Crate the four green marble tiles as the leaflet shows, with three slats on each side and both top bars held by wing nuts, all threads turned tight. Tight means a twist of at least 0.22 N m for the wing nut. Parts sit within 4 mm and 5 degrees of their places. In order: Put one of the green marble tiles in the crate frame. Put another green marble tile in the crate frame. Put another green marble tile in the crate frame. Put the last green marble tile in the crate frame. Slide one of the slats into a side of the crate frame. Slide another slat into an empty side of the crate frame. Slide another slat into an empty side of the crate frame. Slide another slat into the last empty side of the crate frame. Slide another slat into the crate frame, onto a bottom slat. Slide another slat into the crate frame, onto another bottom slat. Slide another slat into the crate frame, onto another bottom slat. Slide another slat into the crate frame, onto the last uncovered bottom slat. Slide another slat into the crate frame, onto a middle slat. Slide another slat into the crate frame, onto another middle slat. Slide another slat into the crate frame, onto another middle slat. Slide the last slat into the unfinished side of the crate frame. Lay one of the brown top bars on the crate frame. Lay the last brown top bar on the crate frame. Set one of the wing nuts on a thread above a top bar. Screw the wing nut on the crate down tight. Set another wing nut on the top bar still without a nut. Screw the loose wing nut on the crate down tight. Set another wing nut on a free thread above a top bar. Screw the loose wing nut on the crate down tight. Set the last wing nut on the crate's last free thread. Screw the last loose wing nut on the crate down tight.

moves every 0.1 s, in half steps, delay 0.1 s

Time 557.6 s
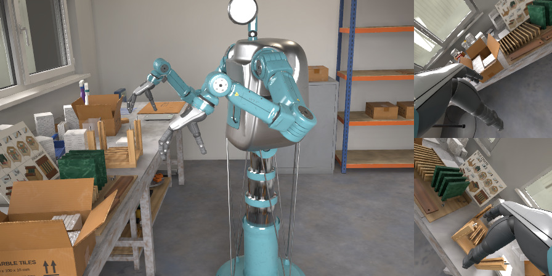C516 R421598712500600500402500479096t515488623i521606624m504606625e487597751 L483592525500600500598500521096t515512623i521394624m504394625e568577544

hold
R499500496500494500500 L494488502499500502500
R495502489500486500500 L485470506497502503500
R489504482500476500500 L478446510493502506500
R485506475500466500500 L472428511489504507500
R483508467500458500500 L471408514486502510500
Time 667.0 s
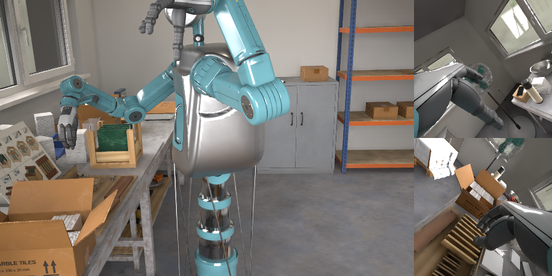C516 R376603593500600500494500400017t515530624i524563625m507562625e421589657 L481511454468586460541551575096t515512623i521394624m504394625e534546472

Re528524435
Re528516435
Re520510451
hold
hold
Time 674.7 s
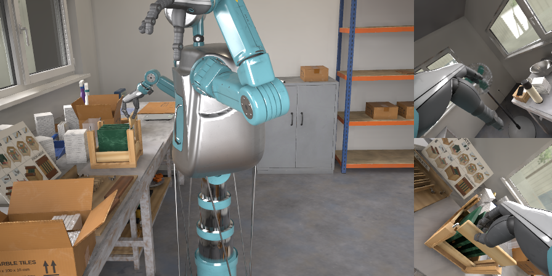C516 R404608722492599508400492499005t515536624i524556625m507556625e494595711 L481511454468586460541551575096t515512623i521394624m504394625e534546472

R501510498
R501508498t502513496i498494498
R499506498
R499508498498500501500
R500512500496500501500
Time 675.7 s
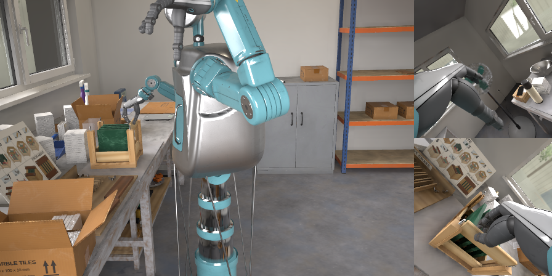C516 R404615722492600505400492500004t515536624i524556625m507556625e496597708 L481511454468586460541551575096t515512623i521394624m504394625e534546472

hold
R500504500500500508500
R500510500498500517500
R503516497498498523500
R503518495497498530500
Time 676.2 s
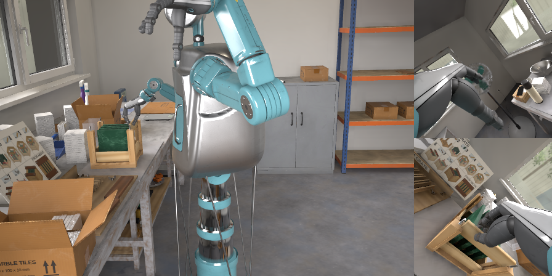C516 R404616722482598504402482499004t515536624i523556625m507556625e500600704 L481510454468586460541551575096t515512623i521394624m504394625e534546472

R505522497496498534500
R507526496496498538500
R507534496496498538500
R505540497495498536500e532510448
R503550497496500524500e526500475
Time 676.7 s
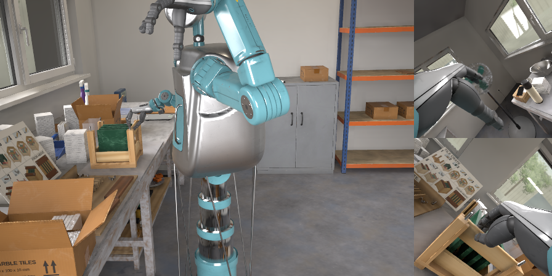C516 R405623721452588500412452499005t514537624i524557626m507557626e509605689 L481510454468586460541551575096t515512623i521394624m504394625e534546472

R499558496e518492497
R497556497e511490510
R497546497e503494505
R497538497
R497530495
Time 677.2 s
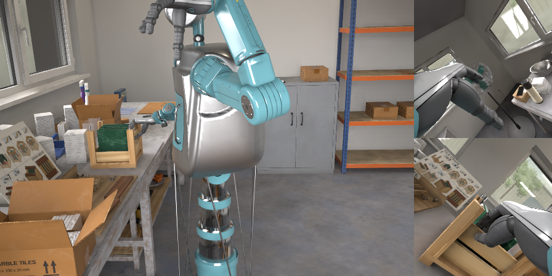C516 R405635722449586500414449500005t514537624i524557626m507557626e512603689 L481510454468586460541551575096t515512623i521394624m504394625e534546472

R497518497
hold
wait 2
R499508496t502506498i499496498m499495498
R501504496t499500500i500499500m500499500e507492511
R501486496499498498500t500499500i500501500m500501500
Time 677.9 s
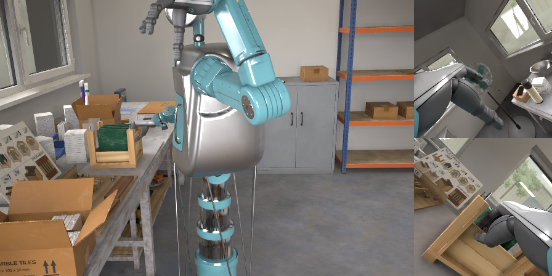C516 R405636721448586500414448500007t514537624i524559626m506559627e512603689 L481511454468586460541551575096t515512623i521394624m504394625e534546472

R499464496500496494500
R496444499501492481500t501499500m500501499
R492438500502486467500t500498500i500502500m500502500
R484432500503482456500t500495500i500505500m500507500
R471430501503480450500t501496500m500505499
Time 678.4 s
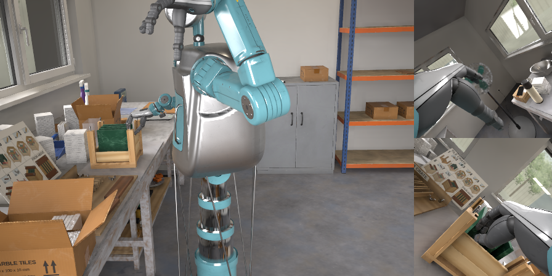C516 R405623721468595497406468491012t514534624i524560626m507561626e510594705 L481510454468586460541551575096t515512623i521394624m504394625e534546472

R450432499507480449500m500502499
R433440490508478452500
R436454451507472471500t500499500i500500499
R447470408503466489500
R466490379499464498500
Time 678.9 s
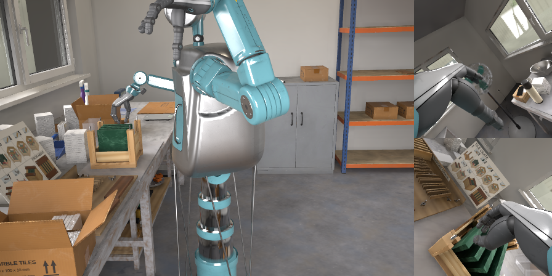C516 R392610712501600500405501468017t515531624i524563625m507563625e483576727 L481511454468586460542551575096t515512623i521394624m504394625e534546472

R476506368501464502500
R479520363499462502500
R479528363499462502500
R480534369498464501500
R484536376496466501500e424512478
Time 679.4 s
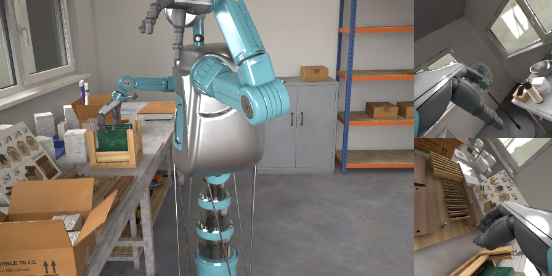C516 R386615678501600501421502439018t515531624i524563625m507563625e466570729 L481511454468586460541551575096t515512623i521394624m504394625e534546472

R482538376496466501500e430556452
R480540369497464503500e430582429
R479540365495462503500
R481540364493462506500
R482540366489462507500
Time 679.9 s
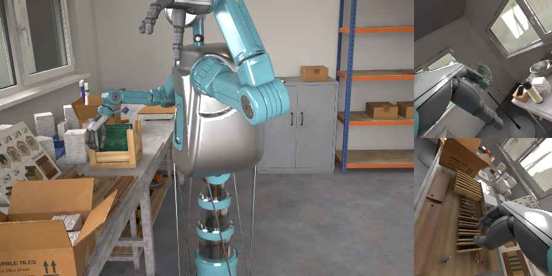C516 R381626644499600498444498417018t515531624i524563625m507563625e448587711 L481511454468586460542551575096t515512623i521394624m504394625e534546472

R483540370486464508500
R483540372484464508500
R483540372484464508500
R481540373483464506500
R482540375483466505500
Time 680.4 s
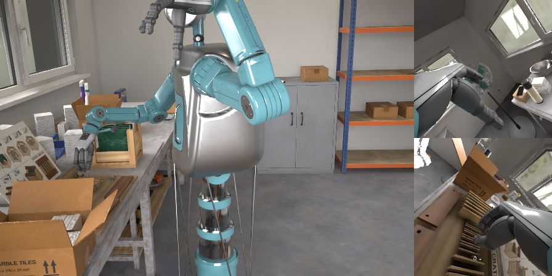C516 R377636610496599484475484405018t515531624i524563625m507563625e436597687 L481511454468586460541551575096t515512623i521394624m504394625e534546472

R483540389485468504500
R486540407486472504500
R489542435492482502500
R493542458496492501500
R497528480
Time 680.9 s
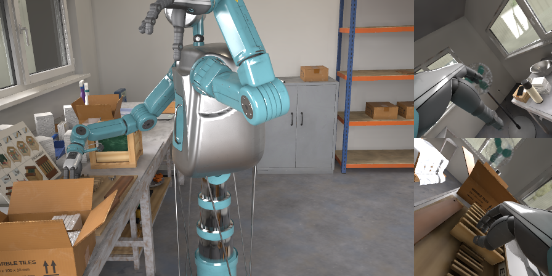C516 R373647588499597474495474404018t515531624i524563625m507563625e429597665 L481511454468586460541551575096t515512623i521394624m504394625e534546472

R500512494
hold
hold
hold
hold
R500512500
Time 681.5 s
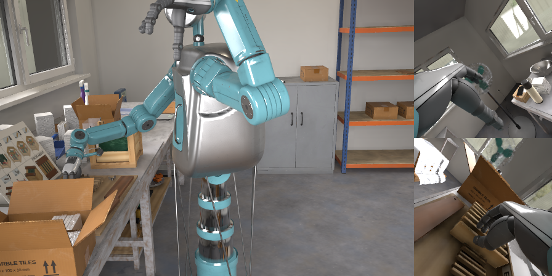C516 R373648587498597474495474404018t515531624i524563625m507563625e429597663 L481511454468586460541551575096t515512623i521394624m504394625e534546472

R498522501
R498524499
R498518499
R500514500
R501510502t500502500i500499500m500497500
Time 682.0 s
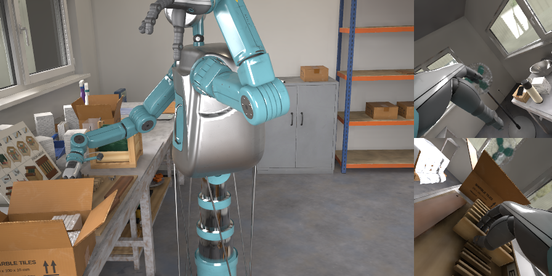C516 R373653587498597474495474404018t515531624i524563625m507563625e429598661 L481511454468586460541551575096t515512623i521394624m504394625e534546472

Rt500504500i500496500m500495500
Rm500495500
Rt500504500i500496500m500495500
Rt500503500i500496500m500495500
Rt500503500i500496500m500495500
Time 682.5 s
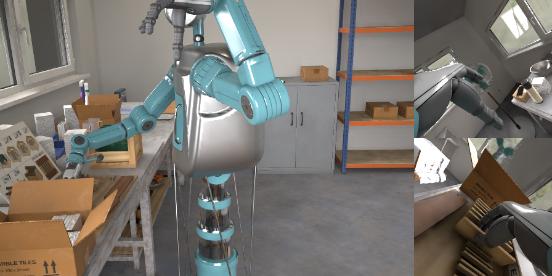C516 R373654587498597474495474404008t515535624i524558625m507557626e430598661 L481511454468586460541551575096t515512623i521394624m504394625e534546472

Rt500499500i500496500m500500499
Ri500496500m500501499
Rt500505499i499500500m500496499
Rt501511497i499498499m499494498
Rt501515495i499496497m499492497
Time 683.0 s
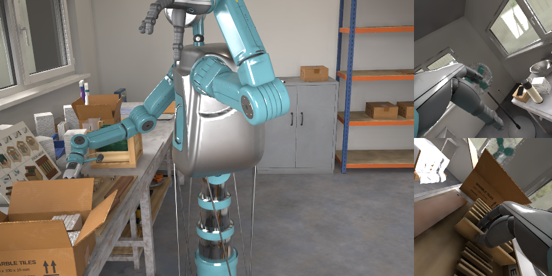C516 R373654587498597474495474404006t515535624i523556626m507555626e430598661 L481511454468586460541551575096t515512623i521394624m504394625e534546472

Ri499495498
Ri499495498
R500494500504500499500
R499488498510500499500
R499480496522500498500
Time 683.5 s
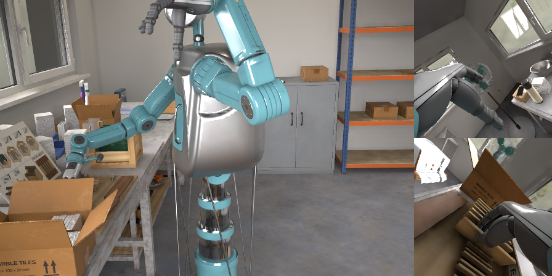C516 R373653587499597477495477403004t515536624i524556625m506555626e429597661 L481511454468586460541551575096t515512623i521394624m504394625e534546472

R498474494531502498500
R499464498527508499500
R500456506516516500500
R500454531510526499500
R500456556510536497500
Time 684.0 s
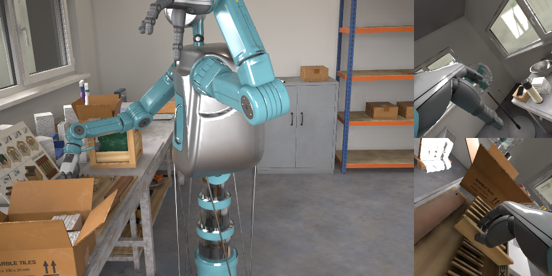C516 R373644590499600496484496401004t515536624i524556625m506555626e426594665 L481511454468586460542551575096t515512623i521394624m504394625e534546472

R498454581506546498500
R498450596502554499500
R501448605499558502500
R501448605499558502500t501512496m499491496
R498448604501558502500
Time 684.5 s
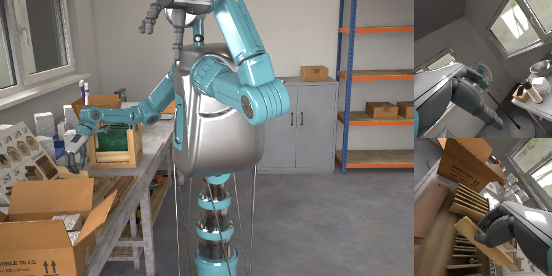C516 R373631614497600499441498420004t515536624i524556625m506555626e435595688 L481510454468586460542551575096t515512623i521394624m504394625e534546472

R498448604500558500500
R498448604501558502500
R499448606501558502500
R499446606501558502500
R498448604502558501500
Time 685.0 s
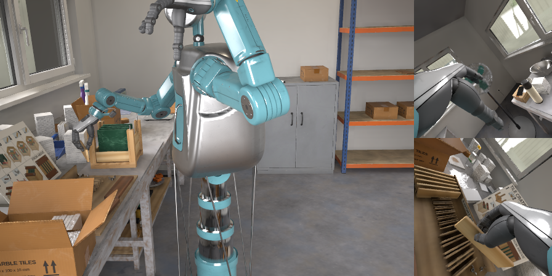C516 R372617642495600501408496460004t515536624i524556625m506554625e443591703 L481511454468586460541551575096t515512623i521394624m504394625e534546472

R498448604502558501500
R498448604502558501500
R499450606502558501500
R499456608502558499500
R498466610502558499500
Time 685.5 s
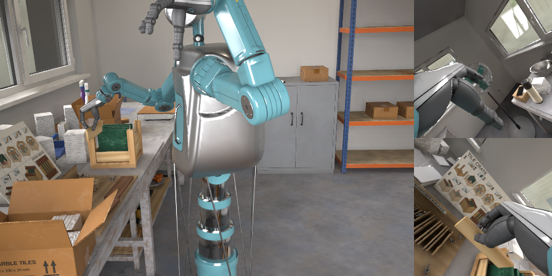C516 R372604670495600505401495511004t515536624i524556625m506554625e447586712 L481511454468586460541551575096t515512623i521394624m504394625e534546472

R496474613502558499500
R497486616504558501500
R497492616504558501500
R498498618504558499500
R497500616504558499500
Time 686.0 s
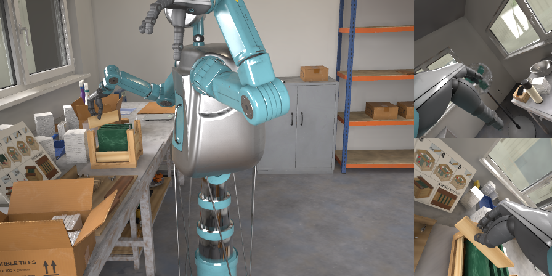C516 R371600700499600508420494559004t515536624i524556625m506554625e450582716 L481511454468586460541551575096t515512623i521394624m504394625e534546472

R497502616504558499500
R498500618504558499500
R498500618504556499500
R497502616504556499500
R495502615504556499500
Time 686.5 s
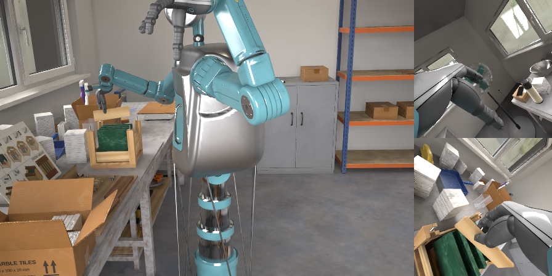C516 R371600731504599510460493591004t515536624i524556625m506554625e447578717 L481511454468586460541551575096t515512623i521394624m504394625e534546472

R496502613504556499500
R495504600504550499500
R495508586504540499500
R497518561502524499500
R499528537t499512496
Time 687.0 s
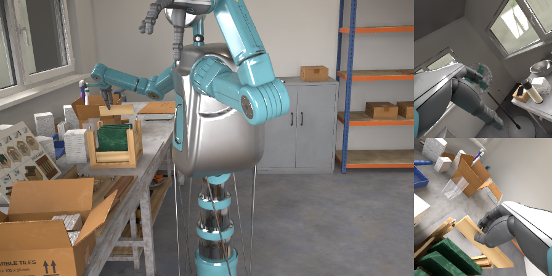C516 R371602755509599509499491600004t515536624i524556625m506554625e438573714 L481511454468586460542551575096t515512623i521394624m504394625e534546472

R498522517
hold
hold
hold
R500502500499494498500
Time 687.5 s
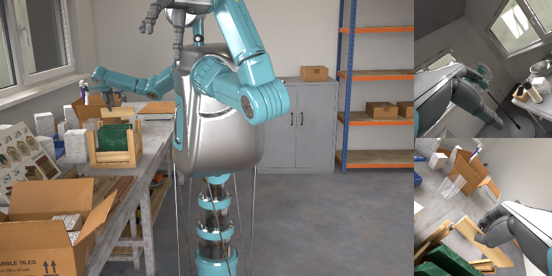C516 R371604757509599509499491600004t515536624i524556625m506554625e438573714 L481511454468586460541551575096t515512623i521394624m504394625e534546472

R500506500497488497500
R500512500497490497500
R500520500498496499500
R500520500
R500516500
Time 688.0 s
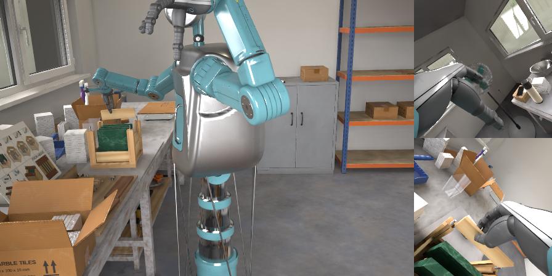C516 R371608757510599508493493599004t515536624i524556625m506554625e439574714 L481511454468586460542551575096t515512623i521394624m504394625e534546472

R500512500
R498510499
R496508499
R496506499
R500508500
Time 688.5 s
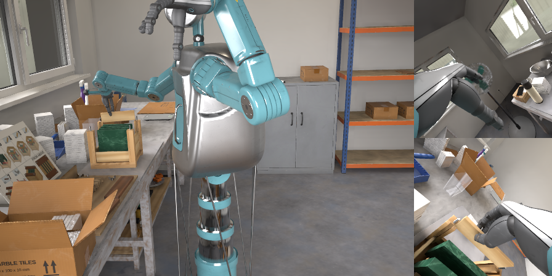C516 R370610757510599508493493599004t515536624i523556625m506554625e438575713 L481511454468586460541551575096t515512623i521394624m504394625e534546472

R502512499501500502500
R502520499499500504500
R502522499500500506500
R502514499
R500506500
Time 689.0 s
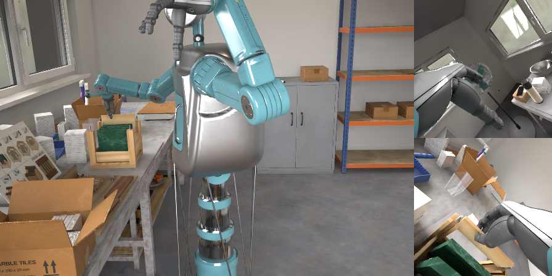C516 R371614757507599508493492599004t514536624i523556625m506554625e441577714 L481511454468586460541551575096t515512623i521394624m504394625e534546472

Rm500491495
hold
hold
R498510499494502502500
R498520499486502502500
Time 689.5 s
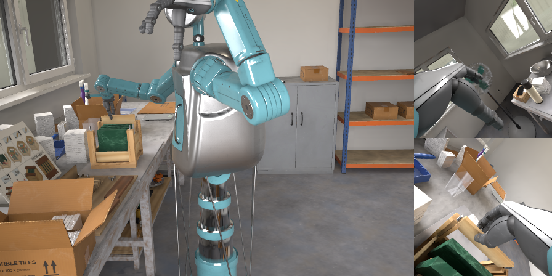C516 R371615757507600507494494600004t514536624i523555625m507554625e440577713 L481511454468586460541551575096t515512623i521394624m504394625e534546472

R496526501478504504500
R495530503472506505500
R497534505467506507500
R497538505463506508500
R499546502470504506500
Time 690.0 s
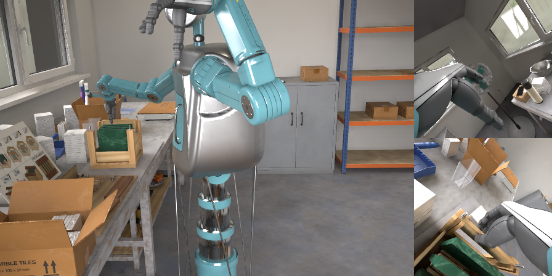C516 R371623758502598481498519598005t513535624i523555625m507554624e437575712 L481511454468586460541551575096t515512623i521394624m504394625e534546472

R498552501485502504500
R497552497494502502500t502514496i500498499
R497548497
R497540497498500501500
R497532495
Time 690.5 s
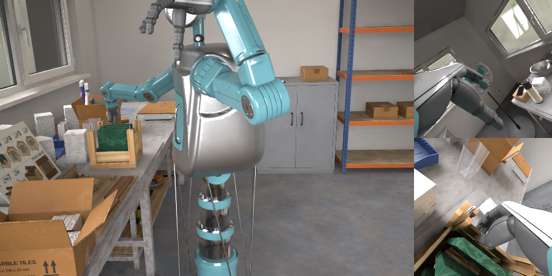C516 R370634758501597474500526597005t513534625i524555624m507554624e434575710 L481511454468586460541551575096t515512623i521394624m504394625e534546472

R497518495
Rt503515496m499492497
hold
R497504497
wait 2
R498504499t502507498i500499500m500496498
R496500501t500500499i500499500m500499500
R496482501t500499500i500501500m500501500
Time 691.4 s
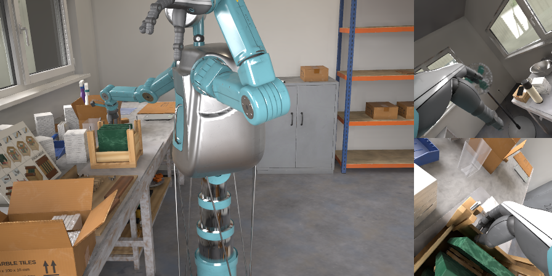C516 R370636758500597474499526597006t513534625i524555625m507554625e433575709 L481511454468586460541551575096t515512623i521394624m504394625e534546472

R498458501t500499500i500502500m500502500
R500428500t500499500i500503500m500502500
R502410499500498500500t500501500i500501500m500500499
R501410496502482499500t501497500i500505500m500506500e522484527
R498422486506462500500t502497500e533492531
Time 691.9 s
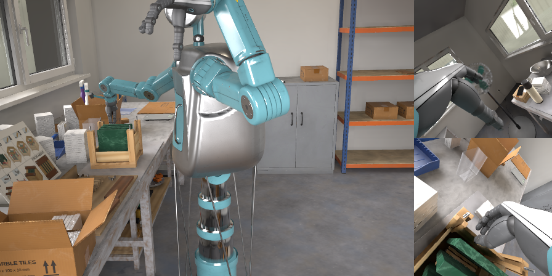C516 R370621758500597474498526597010t513533625i524558625m507557624e437573714 L481511454468586460541551575096t515512623i521394624m504394625e534546472

R498442468509448502500t502498500i500504501
R499462449509444502500
R500482438509442502500
R501494432507442504500
R500498430508440506500
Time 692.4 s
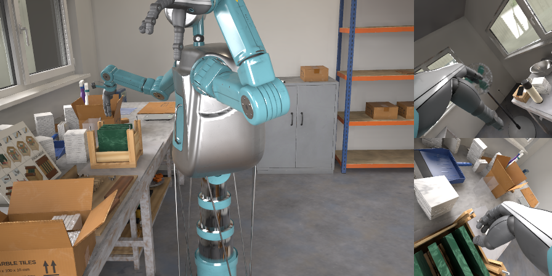C516 R370610747509599485453517587017t515530625i524563625m507562625e449577719 L481511454468586460541551575096t515512623i521394624m504394625e534546472

R500500430506440507500
R503500431506442507500
R503500431504442507500
R501500432504442507500
R501500432504442509500
